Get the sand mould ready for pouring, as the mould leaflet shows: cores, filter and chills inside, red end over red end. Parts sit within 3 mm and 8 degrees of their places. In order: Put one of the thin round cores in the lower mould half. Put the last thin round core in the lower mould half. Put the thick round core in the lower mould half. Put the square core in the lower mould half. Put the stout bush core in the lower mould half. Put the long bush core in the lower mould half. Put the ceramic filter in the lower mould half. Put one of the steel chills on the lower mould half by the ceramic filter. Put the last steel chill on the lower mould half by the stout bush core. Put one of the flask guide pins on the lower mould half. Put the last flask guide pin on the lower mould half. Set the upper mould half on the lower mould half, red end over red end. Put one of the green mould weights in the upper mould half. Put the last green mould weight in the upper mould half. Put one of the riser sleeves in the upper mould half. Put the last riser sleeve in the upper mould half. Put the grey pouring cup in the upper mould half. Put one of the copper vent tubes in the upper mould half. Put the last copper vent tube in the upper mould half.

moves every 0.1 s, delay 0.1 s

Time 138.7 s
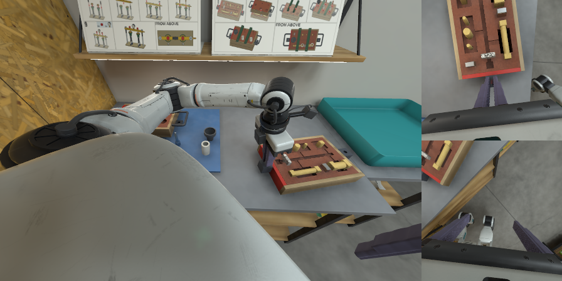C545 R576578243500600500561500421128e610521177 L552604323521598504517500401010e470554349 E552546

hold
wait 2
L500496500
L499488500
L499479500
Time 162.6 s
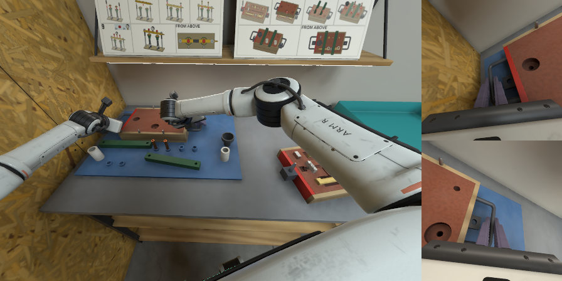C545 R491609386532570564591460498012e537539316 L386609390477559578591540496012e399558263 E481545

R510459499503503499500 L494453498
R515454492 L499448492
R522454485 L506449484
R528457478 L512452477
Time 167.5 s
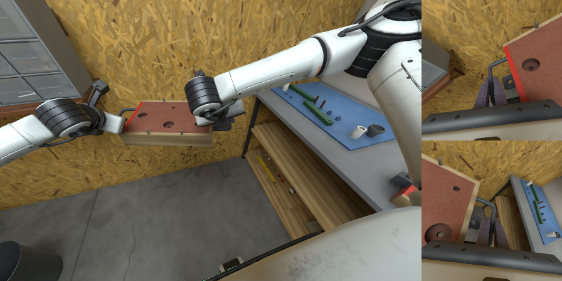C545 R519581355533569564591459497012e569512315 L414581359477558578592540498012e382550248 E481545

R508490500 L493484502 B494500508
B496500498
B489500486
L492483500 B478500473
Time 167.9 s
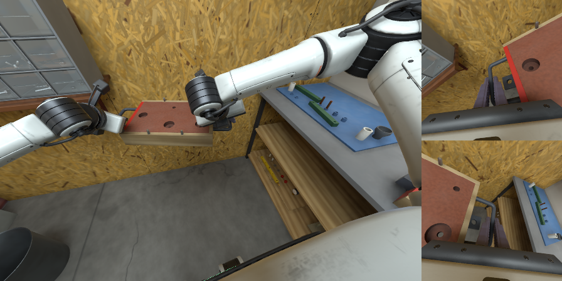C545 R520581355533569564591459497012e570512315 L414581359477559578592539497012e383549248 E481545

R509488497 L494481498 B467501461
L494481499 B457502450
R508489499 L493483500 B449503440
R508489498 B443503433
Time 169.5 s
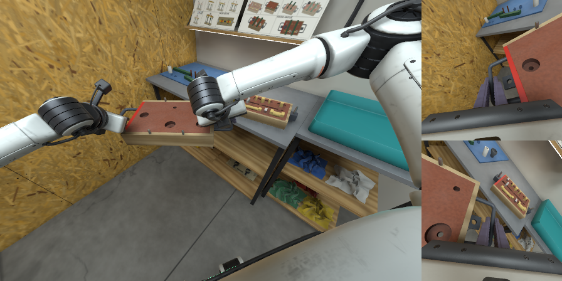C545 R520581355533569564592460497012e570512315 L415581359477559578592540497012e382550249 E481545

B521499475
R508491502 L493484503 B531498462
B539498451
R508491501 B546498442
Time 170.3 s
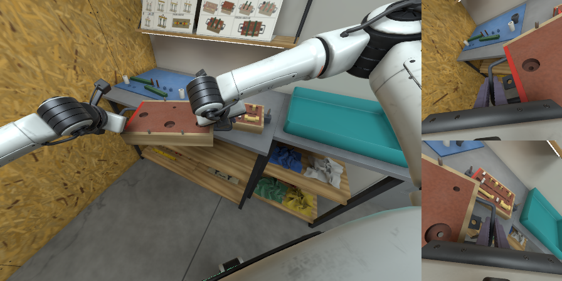C545 R520581355533569564592460497012e570512315 L415581359477559578592540497012e383550248 E481545

B559496426
B557496429
B553496434
B546497441
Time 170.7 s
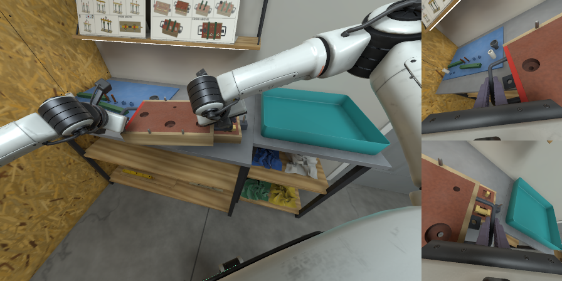C545 R520581355533570564592460497012e571512315 L415581359477559578592539497012e383549248 E481545

B539498451
R505489498 B531499462
R504489498 L488482498 B521500474
B511500486
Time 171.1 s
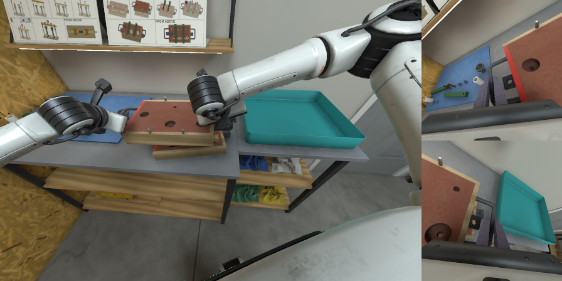C545 R520581355533570564592460497012e570512315 L415581359477559578592540497012e383549248 E481545

R504488497 L489482497
L489482497
hold
hold
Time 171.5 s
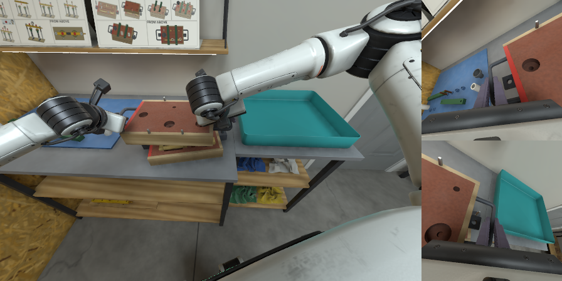C545 R520581355533569564592460497012e570512315 L414581359477559578592540497012e383549248 E481545

hold
hold
hold
R501493499500500500500 L501492498500500500500
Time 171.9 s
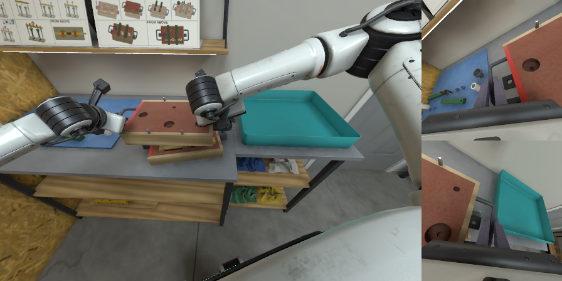C545 R520581355533569564592460497012e570512315 L414581359477559577592540497012e383549248 E481545

R502488502500499500500 L502487497500499500500
R505482511502497500500 L505480497502496501500
R507480519503494501500 L507474496504494501500
R510490523502492500500 L512481490503492500500
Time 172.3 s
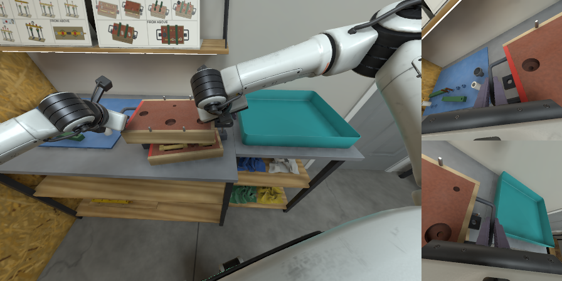C545 R521579359530570565592460502012e573512314 L415579358474560575592540500012e384549250 E481545

R509493526501492500500 L513489490502491500500
R508495523501493500500 L512496491501492501500
R505496517502495500500 L509498493502494501500
R502502509502498500500 L506502494
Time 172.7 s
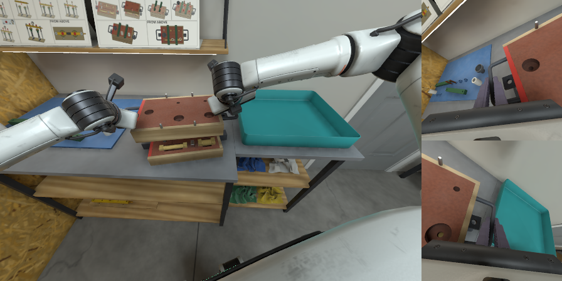C545 R524579370521571567591460514012e582513312 L420579355464559572591540513012e388549256 E481545

R500505503 L502505495501499500500
R500507499 L502507496
R501504498 L502505496
R501499497 L502500496
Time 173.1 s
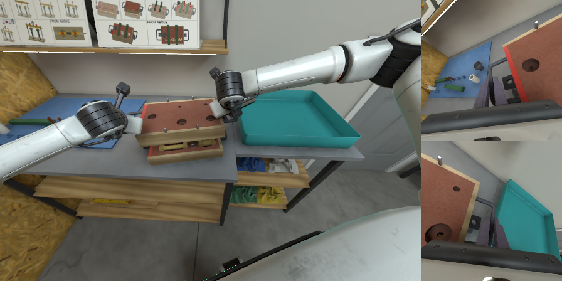C545 R525585372519571568590460516012e583516313 L421584354462559571590540515012e390551257 E481545

hold
hold
L501493497
R500493498
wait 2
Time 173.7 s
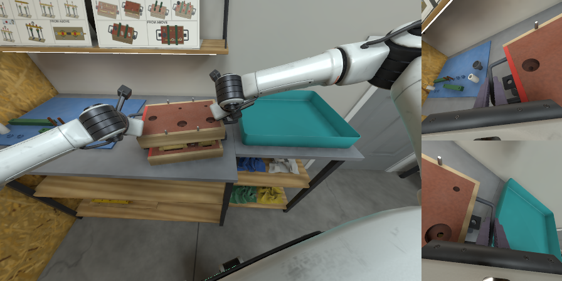C545 R525586372519571568590460516012e583517313 L421585354462559571590540515012e390552256 E481545

R501494497 L501494497
R501495497 L502496497
R501497497502503500500 L502497497
R501497498 L501497498501501500500
R501497498503503501500 L501498498
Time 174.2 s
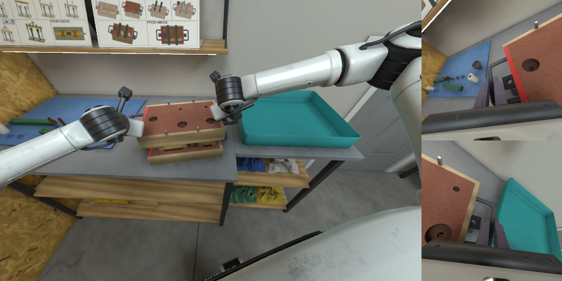C545 R525587372520571568590460515012e583517313 L421586354462559571590540515012e390553256 E481545

R501497497 L501498498
R501498497 L501498497
R501497498 L501498496
R501497498 L501498496
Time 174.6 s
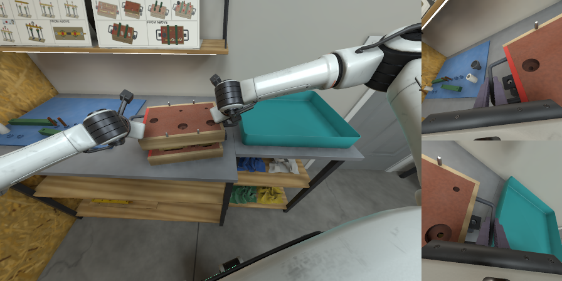C545 R525589371520571568591460514012e583518314 L421588355463559572591540514012e390554256 E481545

R501498498 L501498496
R500498498 L501498497
R501498498 L501499497
R501498498 L501498497
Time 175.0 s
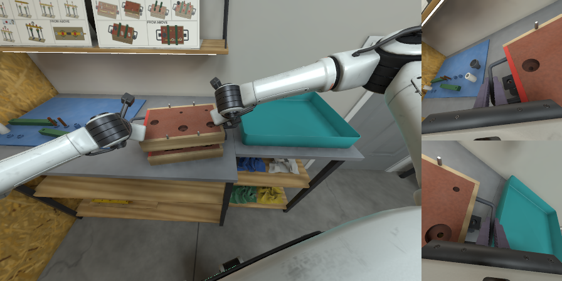C545 R525591371520571568591460514012e582519314 L421590355463559572591540515012e390555256 E481545

R501498497 L501498496
R501498498 L501498496
R501498498 L501499496
R501497498 L501499497
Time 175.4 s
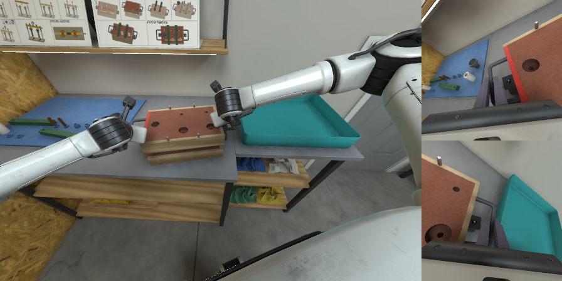C545 R525593371520571568591460514012e582520315 L421592355463559572591540515012e390556256 E481545

R501497498 L501498497
R500498498 L500498497
R500498498 L500499496
R500498498 L501499496
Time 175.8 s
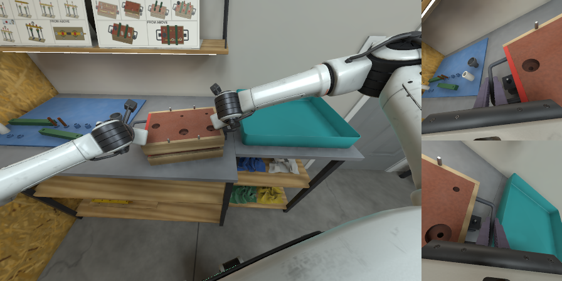C545 R525595371520570568591460514012e582521315 L421595355463559572591540515012e391557255 E481545

R501498498 L501498496
R501498498 L501498497
R501498498 L501499497
R500498498 L500499497
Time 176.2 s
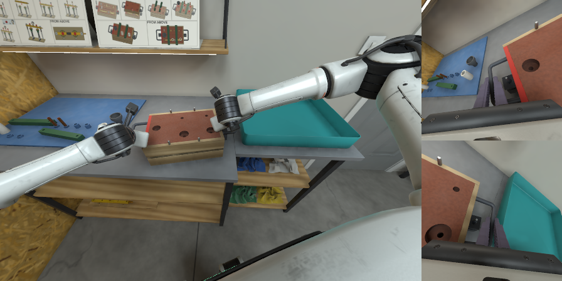C545 R525598371520571568591460514012e581523315 L421597355463559572591540515012e391558255 E481545

R501498498 L500498496
R501498498 L501498496
R501498498 L501498497
R501498498 L502499497
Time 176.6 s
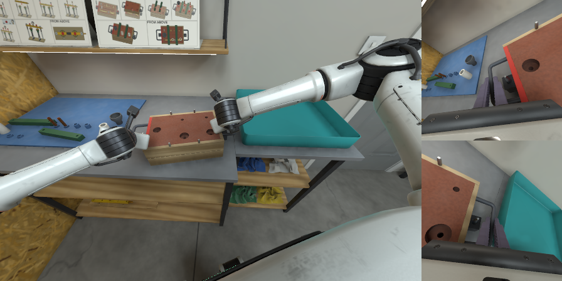C545 R525600371520570568591460514012e581524316 L421599354463559572591540515012e391559255 E481545

R499499498502502500500 L503499497500501501500
R498500497501502500500 L504500497
R497501496500501500500 L506501496500502500500
R496503496 L507504496499502499500
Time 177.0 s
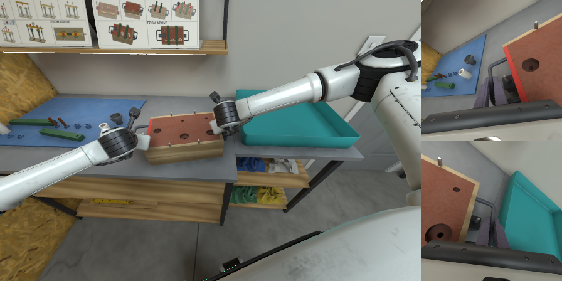C545 R525601372520570568590460514012e580524316 L421600355462559571590541514012e391560255 E481545

R494505496499501500500 L509506496
R494506495 L509507496498502499500
hold
hold
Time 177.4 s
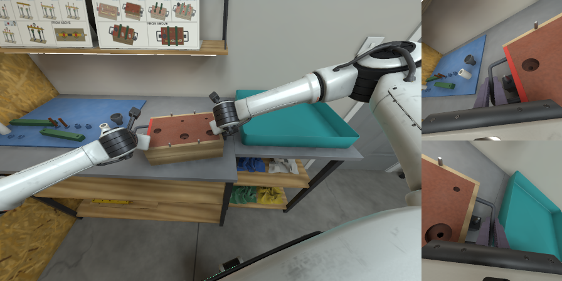C545 R525601372521570569590459515012e579525317 L421600356462559571590541514012e391560256 E481545

R494510497498500501510 L509511498498502499510
R494510497498500501508 L509511498498502499508
hold
hold
L504509497
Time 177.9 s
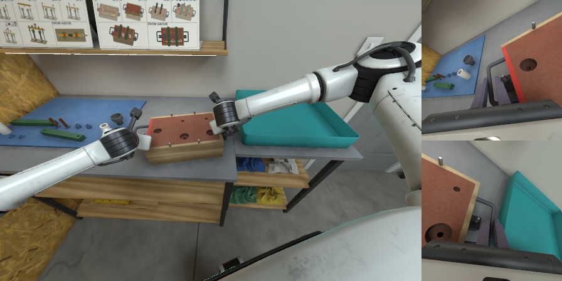C545 R525601373520570568590459515012e579525317 L422601356463559571591540513023e392560257 E481545

R498507497
R496504496499499502500 L506507497497501498500e500497501
R492497496498498504500 L510501498498501496500
R490490495498498507500 L512496498499501492500
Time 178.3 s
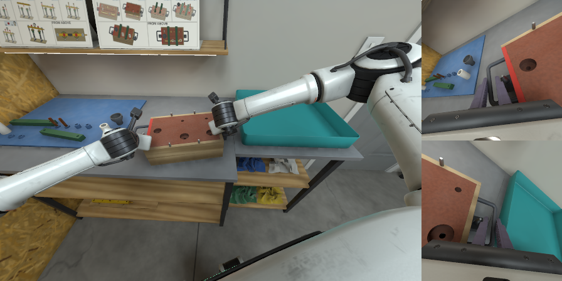C545 R524602372520570568591460514021e579525317 L422601356463560571591540513021e392560256 E481545

R490486495497498513500 L513492498500502487500
R492486494496499517500 L511489498501502483500
R494485495496499518500 L509487498502501482500
R497487496496499517500 L506488499502501482500
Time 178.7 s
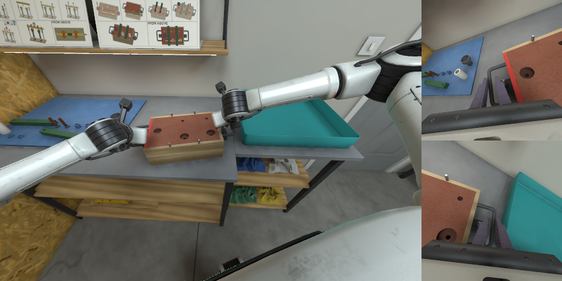C545 R522596372506574566596477517021e588524314 L424596356473564572596524514021e389558254 E481545

R499487497496499515500 L503489498501501484500
R502491498497500511500 L497494498500500488500
R501496499 L498498499
hold
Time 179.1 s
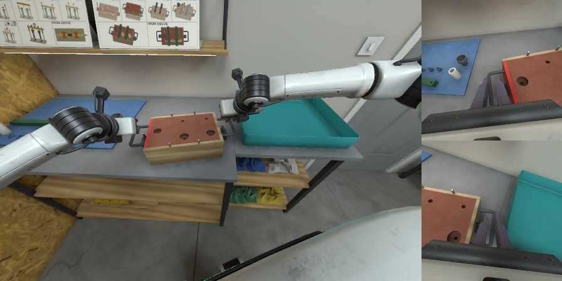C545 R521590371490577563598499518020e599524308 L425590356489566574599501514020e384558249 E481545

hold
hold
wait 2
R500501499 L500502499
hold
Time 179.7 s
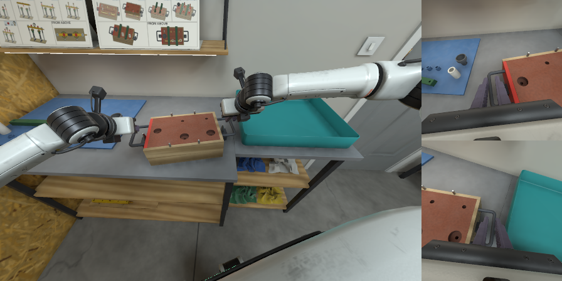C545 R521590371489577563598500518020e600525308 L424590356490566574599500514020e384558248 E481545

R501501500
R501501500500500501500 L500500500
hold
R500498500 L500499500
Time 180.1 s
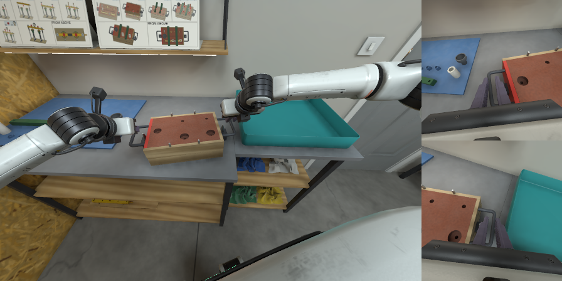C545 R522590371489577563598500518020e600525308 L424591355490566574599500514020e384558248 E481545

R500490499 L500493500
R501480497499500500500 L500484500500500499500
R507472486495501499500e506483492 L501476500
R515468473490502498500 L500473500
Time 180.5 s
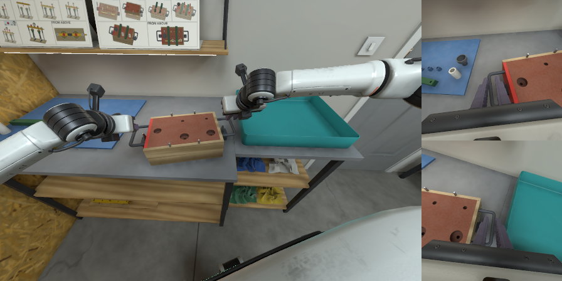C545 R522586370488577562598501518020e601523307 L425588355490566574599500514020e384557249 E481545

R521473461486502497500 L500478500
R525482453483503497500 L500488500
R527489449482503497500 L500495500
R528493447481503497500
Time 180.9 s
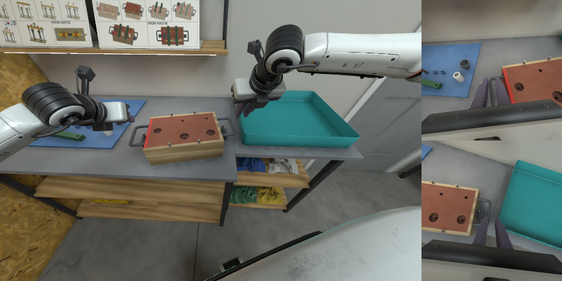C545 R530575355493588547599501514020e607517301 L424578355490567574599500514020e384553250 E481545

R529496446480503497500e517499484
R528497446480503498500
R527496448481503498500
R525496451482503498500
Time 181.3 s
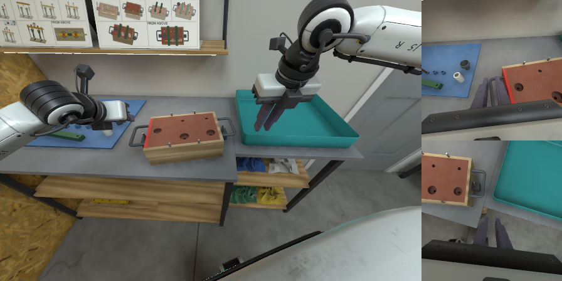C545 R542572332497598522599501510020e615518294 L425578355490567574599499514020e384552250 E481545

R520498462486503498500
R514499474490502498500
R507500486494501499500
R502500495
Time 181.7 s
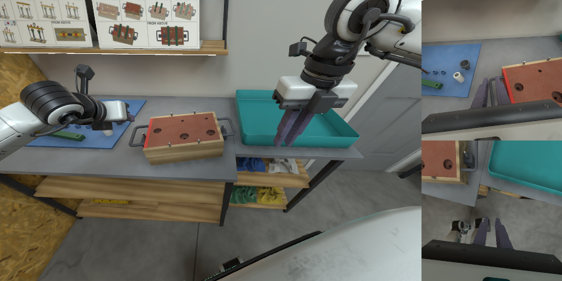C545 R551571315499600502600501506020e620521289 L425578355490567574599500514020e384553250 E481545

hold
hold
hold
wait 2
R500499501 L500499501
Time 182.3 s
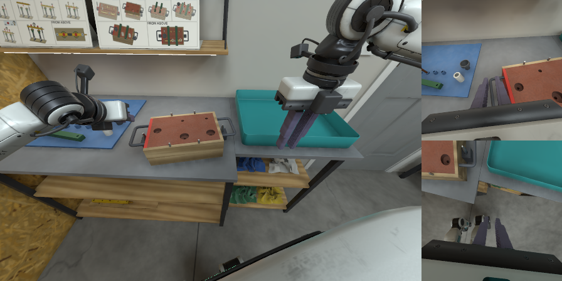C545 R551571314499600500600501506020e620521289 L425578355490567574599500514020e384552250 E481545

hold
L500499500
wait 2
B500500503
B500500511
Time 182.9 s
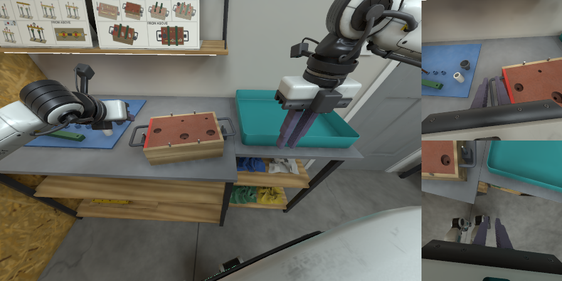C545 R551571314499600500600501506020e620521289 L425578355490567574599500514020e384552250 E481545

B500500523
R499500500 L499500500 B500500535
B500500547
R499500500 L499500499 B500500557
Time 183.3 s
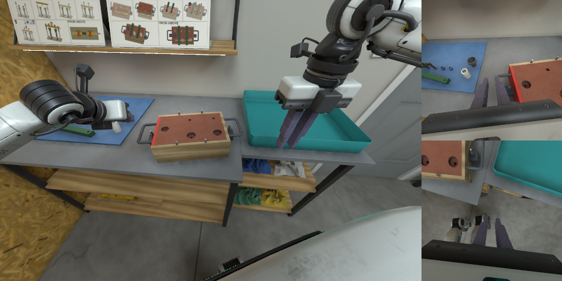C545 R551571314499600500600501506020e620521289 L424578355490567574599500514020e384552250 E481545

L499500499 B500500564
R499500500 B500500570
B500500574
B500500575
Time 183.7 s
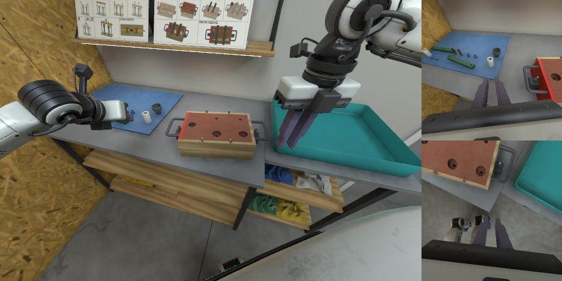C545 R551571314499600500600501506020e620521289 L424578355490566574599500514020e384552250 E481545

L499500500 B500500574
B500500571
L500500500 B500500566
B500500558
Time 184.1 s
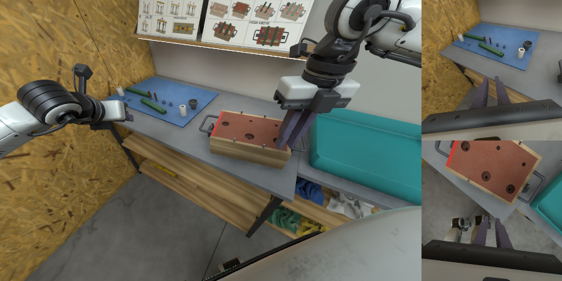C545 R551571314500600500600500506020e620521289 L424578355490566574599499514020e384552250 E481545

B500500548
R501500500 L501500500 B500500537
B500500526
L501500501 B500500513
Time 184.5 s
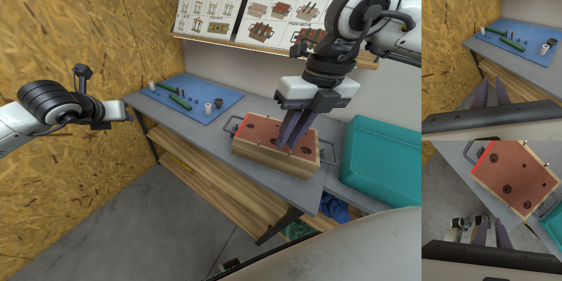C545 R551571314500600500600500506020e620521289 L424578355490566574599499513020e384552250 E481545

R501500500 L502500501 B503500504
B513500500
B527500499
B540500499
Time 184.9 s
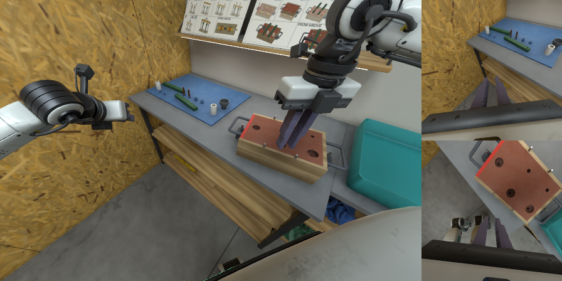C545 R551571314499600500600501506020e620521290 L425577356490566574599500514020e384553251 E481545

B549500500
B556500500
R500500500 B561500500
B563500500
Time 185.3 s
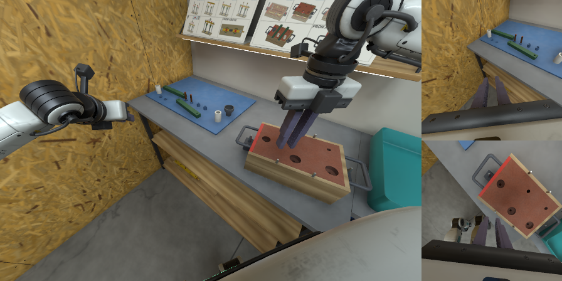C545 R551571314499600500600501506020e620521289 L425578356490566574599500514020e384552251 E481545

B561500500
B556500500
B549500500
B539500500
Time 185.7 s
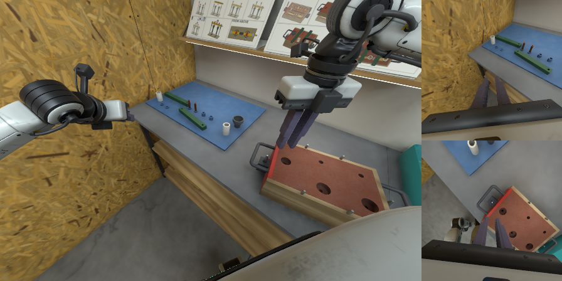C545 R551571314499600500600501506020e620521289 L425578355490567574599500514020e384552250 E481545

B527500500
B514500500
B504500498
B499500493
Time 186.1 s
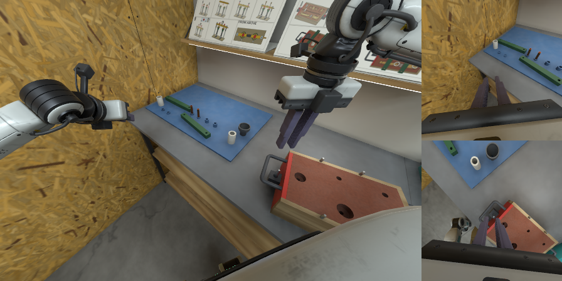C545 R551571314499600500600501506020e620521288 L425578355490567574599499514020e384552250 E481545

B499500486
B500500478
L501501501 B501500470
R501500500 B501500462
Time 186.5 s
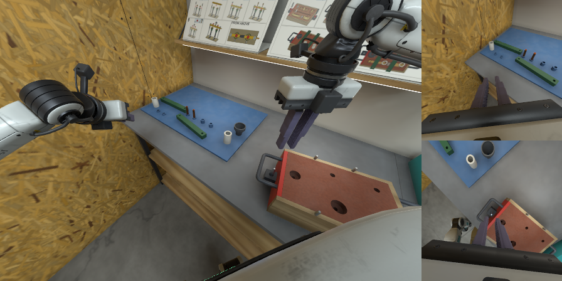C545 R551571314499600500600501506020e620521289 L425578355490567574599499514020e384552250 E481545

B501500455
B500500450
B500500444
R500500499 L501499500 B500500438
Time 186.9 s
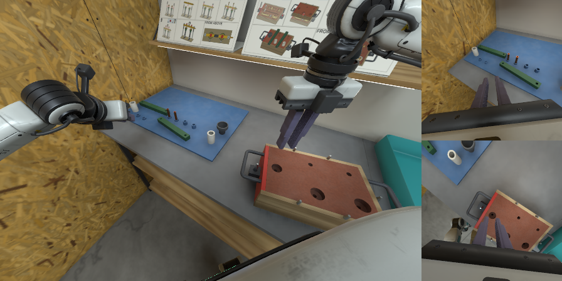C545 R551571314499600500600501506020e620521289 L425578356490567574599500514020e384552250 E481545

B500500433
R501500500 B500500429
L500500500 B500500425
B500500422
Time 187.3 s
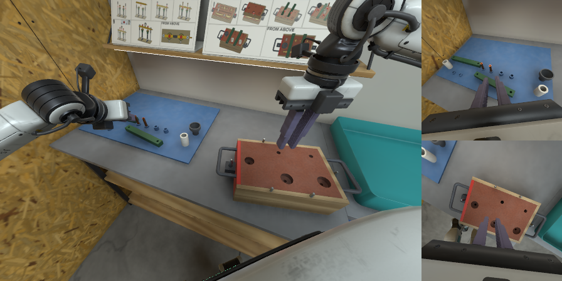C545 R552571314499600500600501506020e620521288 L425578356490567574599500514020e384552251 E481545

B500500420
L500500500 B500500419
B500500418
B500500417
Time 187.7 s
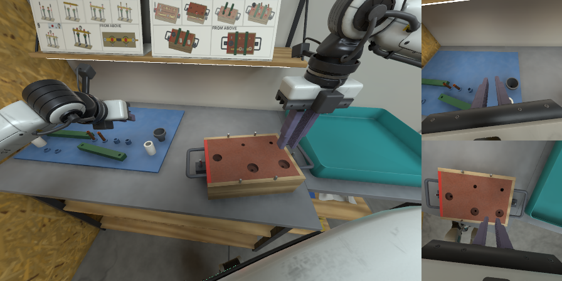C545 R552571314499600500600501506020e620522288 L425578356490567574599500514020e384552251 E481545

B500500418
B500500419
B500500422
B500500424
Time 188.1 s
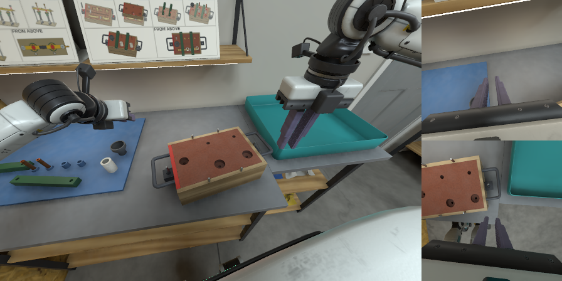C545 R552571314499600500600501506020e620522288 L425578356490567574599500514020e384552251 E481545

B500500428
B500500432
B500500437
B500500442
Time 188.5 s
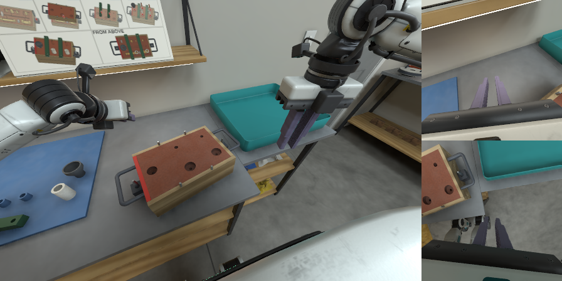C545 R552571314499600500600501506020e620522288 L425578356490567574599500514020e384552251 E481545

B500500448
R499500500 B500500454
L499500499 B500500461
B500500468
